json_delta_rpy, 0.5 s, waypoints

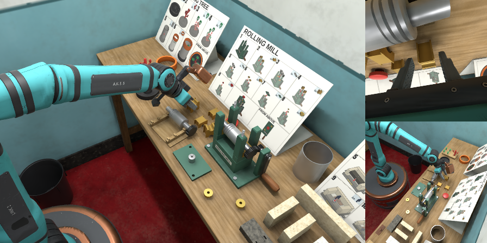R 755 50 45, 56 -4 -83, 8 100 0, 47. Camera 226 -553 800, 43 53 -73, 77 -64 0

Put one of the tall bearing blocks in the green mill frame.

{"arm": {"position": {"x": 4.0, "y": -0.4, "z": -12.7}, "rotation": {"roll": -0.2, "pitch": -0.2, "yaw": -0.3}}}
